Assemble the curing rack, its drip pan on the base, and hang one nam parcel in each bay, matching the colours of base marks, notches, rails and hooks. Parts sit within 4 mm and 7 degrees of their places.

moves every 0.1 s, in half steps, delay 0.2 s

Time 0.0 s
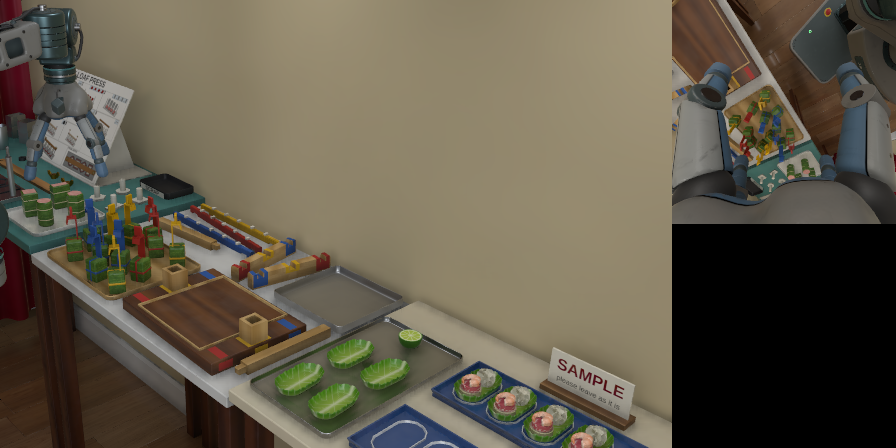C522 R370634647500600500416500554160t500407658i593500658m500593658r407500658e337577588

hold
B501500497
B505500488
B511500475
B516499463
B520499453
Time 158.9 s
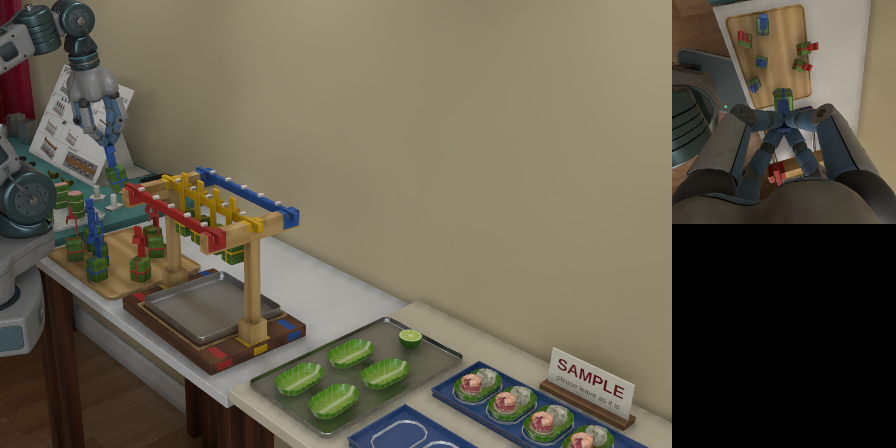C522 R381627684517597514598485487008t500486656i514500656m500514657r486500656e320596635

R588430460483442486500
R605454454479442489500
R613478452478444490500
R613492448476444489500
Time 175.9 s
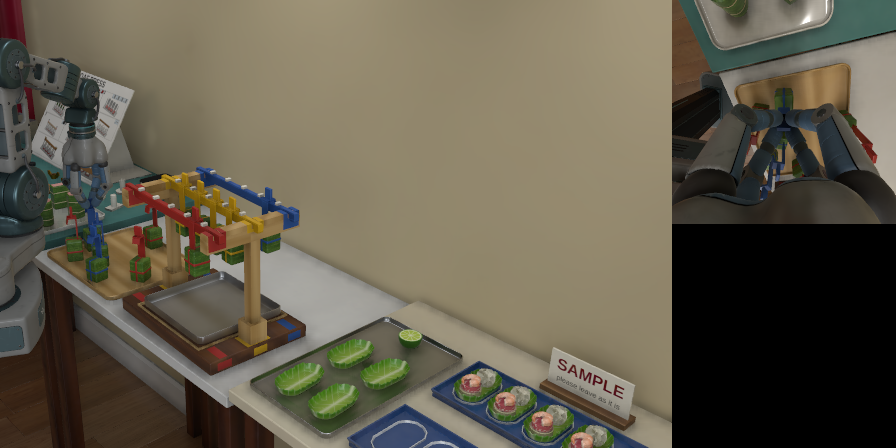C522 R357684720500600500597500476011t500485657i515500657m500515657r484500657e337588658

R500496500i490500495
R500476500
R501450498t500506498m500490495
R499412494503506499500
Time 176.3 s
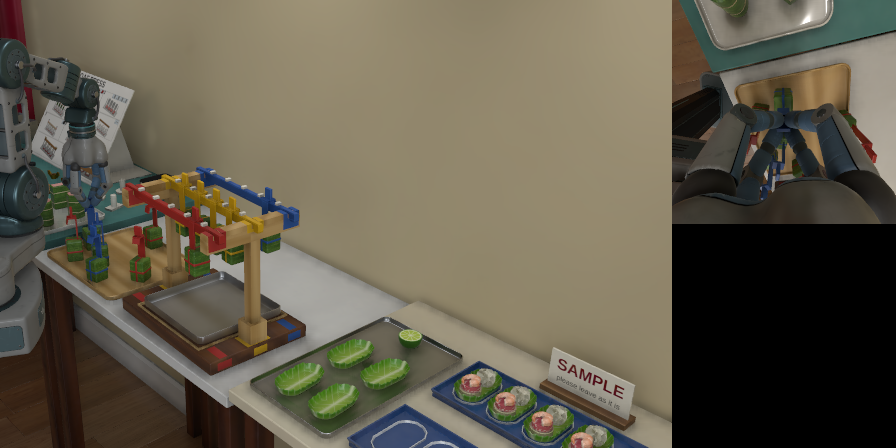C522 R357682720500600500597500476008t500486656i514500656m500514656r485500656e337588657

R498382492507514497500
R496366488511522498500
R494364484516528498500
R498366477517530497500
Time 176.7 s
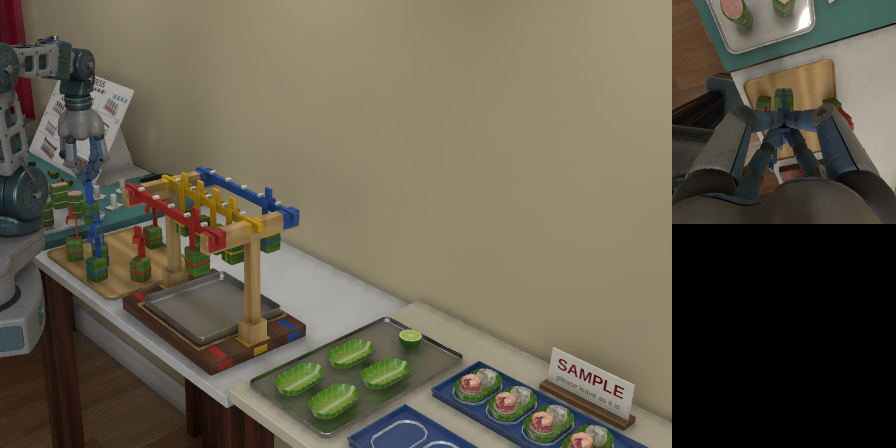C522 R356659719502600505595500467008t500486657i514500656m500514656r485500656e333589647

R504368472518532498500e516510453
R517372463517532499500e537510455
R535378454517532499500e528508468
R552392443512532500500e517504485
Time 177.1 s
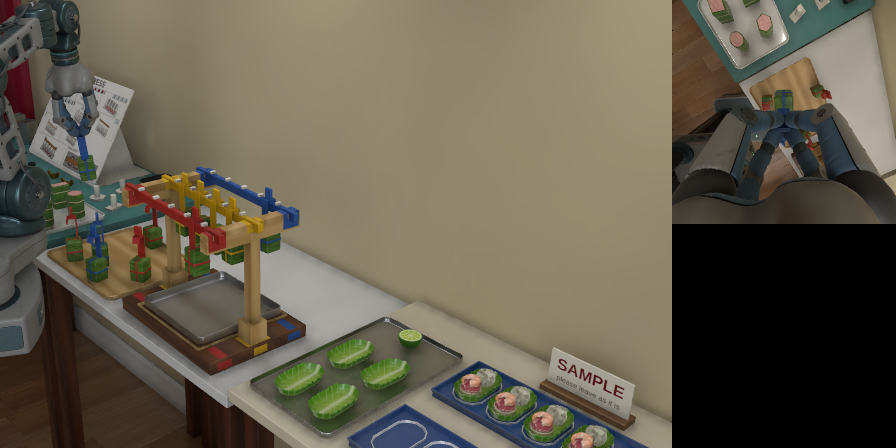C522 R357634715505598517586504450008t500486657i514500656m500514656r485500656e332591639

R565412437507532500500
R584440431502532501500
R594464426497532501500
R600484424495534497500
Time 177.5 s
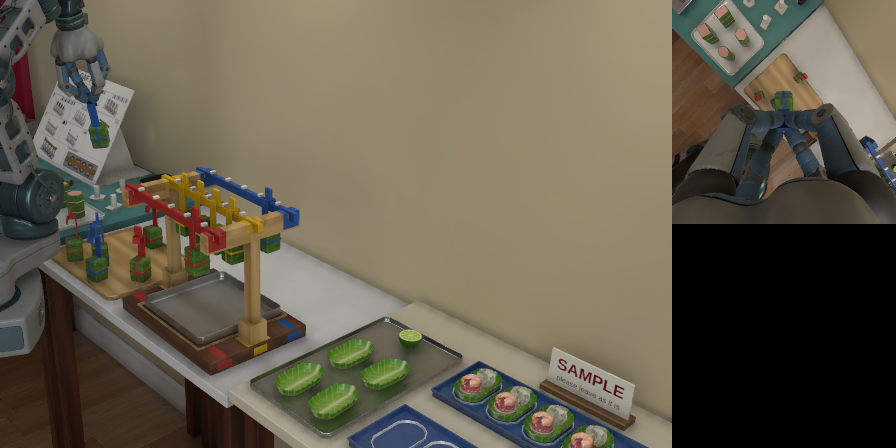C522 R369613703510597523572509432008t500486657i514500656m500514656r485500656e337592635

R601496423495534497500
R601500423497534498500
R603500419498532496500
R602502421496532495500
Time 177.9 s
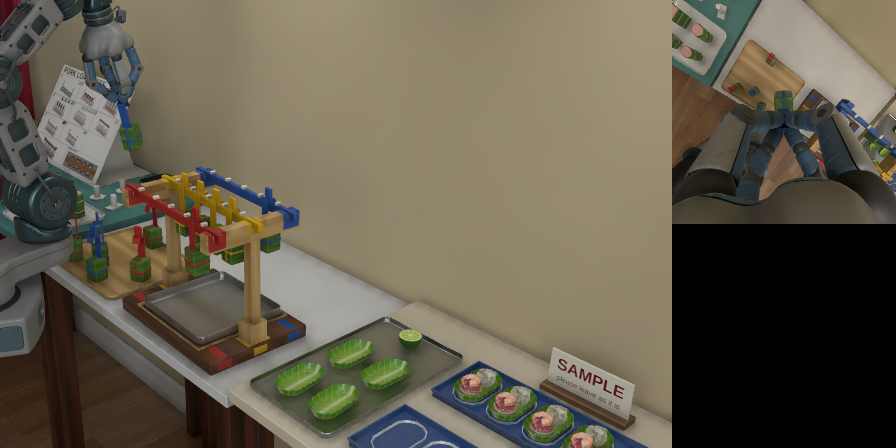C522 R393610685516597518551507414008t500486657i514500656m500514656r485500656e342591635

R600502420496534495500
R600500417498534496500
R598500413499532497500
R595500409499532497500
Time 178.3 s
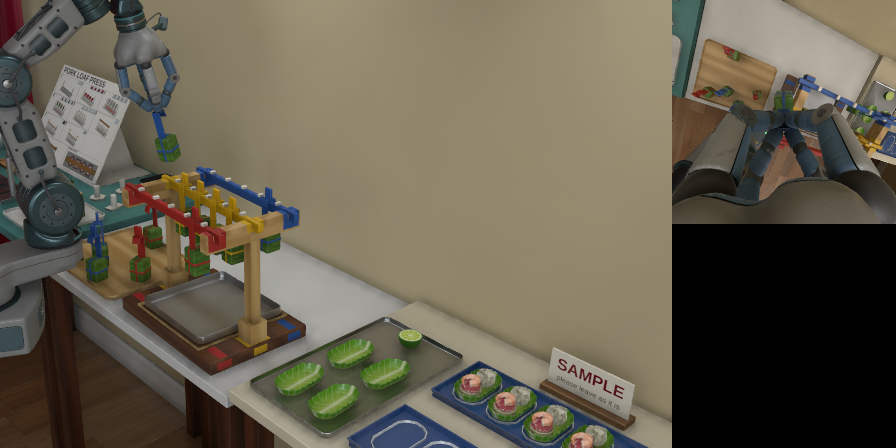C522 R415610669521597512530505405008t500486657i514500656m500514656r485500656e349590636

R593502406499534497500e556494487
R591504402498534499500
R587510404498530499500
R580528421498522506500
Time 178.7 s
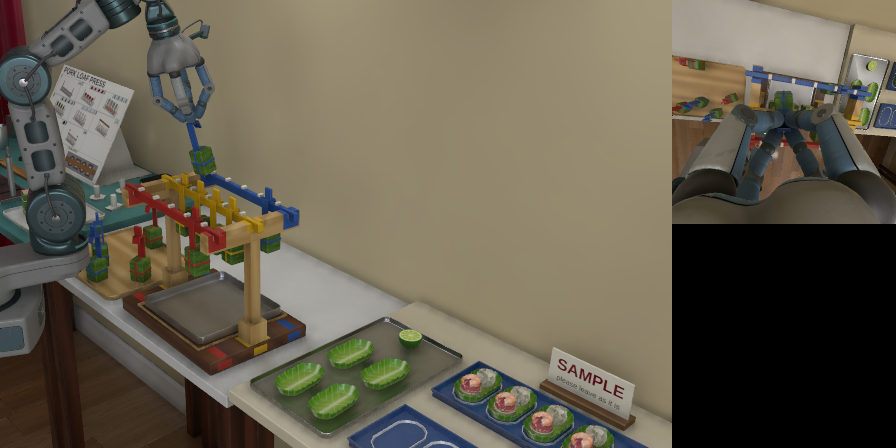C522 R435610650524597507506505400008t500486657i514500656m500514656r485500656e362589634

R572552445496514517500
R562584471496508528500
R549602494495502533500
R531590504496500524500
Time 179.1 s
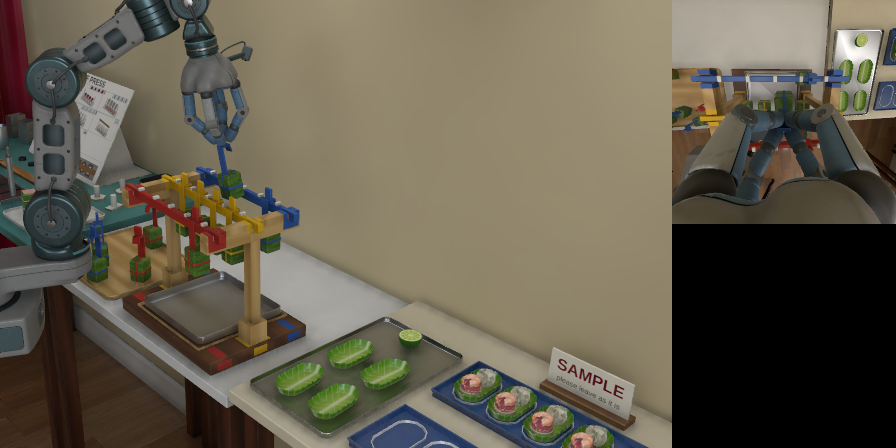C522 R451621638512599502494503400008t500486657i514500656m500514656r485500656e378589632

R517562504498500513500
R503530502
hold
hold
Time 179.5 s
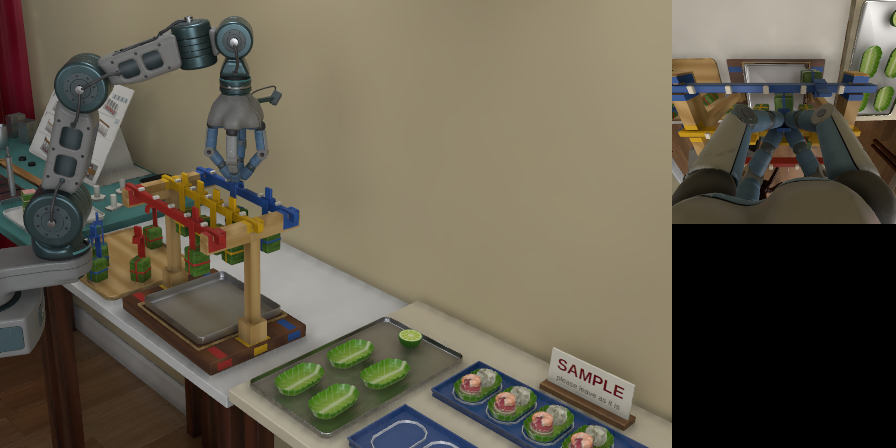C522 R455636639500600500494500400008t500486657i514500656m500514656r485500656e386591633

hold
R508500505
R518500512
R529500521
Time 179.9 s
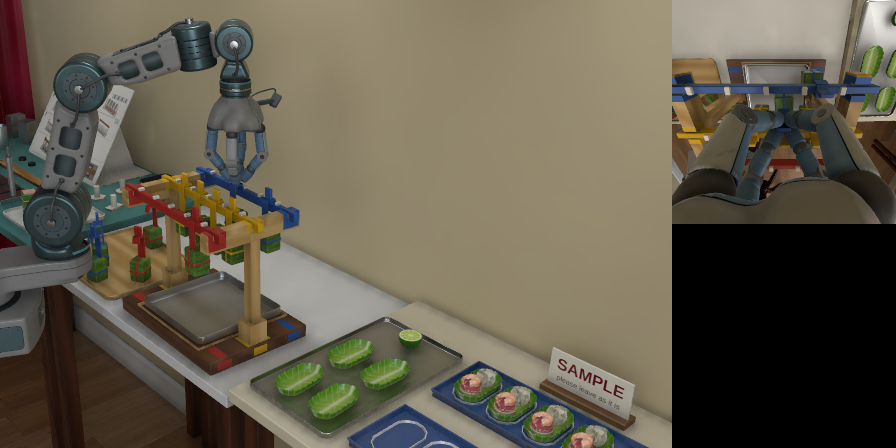C522 R455636639500600500494500400008t500486657i514500656m500514656r485500656e386591633

R532500524
R526510519
R517522514t500505497i493500496m500493496r508500496
R507524507t500502499i497500499m500498499r503500499
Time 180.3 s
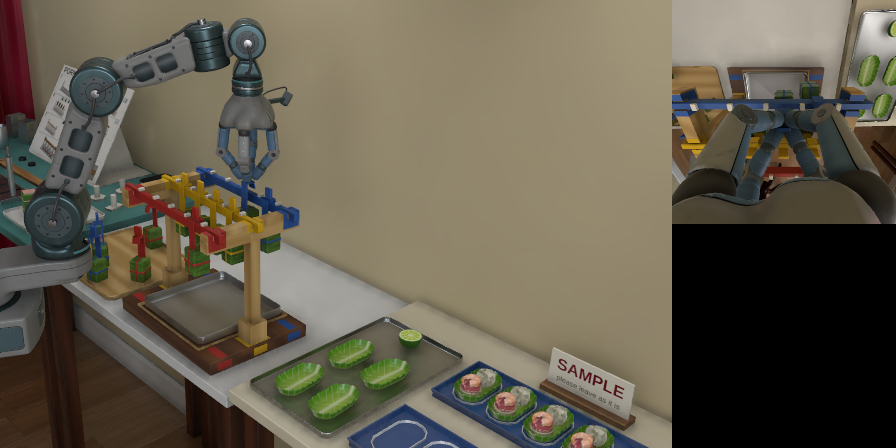C522 R461636644500600500494500400008t500486657i514500656m500514656r485500656e393593635

R502522501t500499500i501500500m500501500r499500500
Rt500497500i503500500m500503500r497500500
R500502500t500495500i505500500m500504500r496500500
hold
